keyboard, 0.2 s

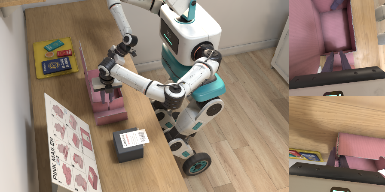R -223 1164 1288, -62 76 -20, 29 -1 -96, 11. L -169 1119 1061, -9 98 19, 96 4 29, 25. Base. Camera 1199, 1 72 70, 100 -1 0

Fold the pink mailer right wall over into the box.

R> a1 r1 x2 L> x1
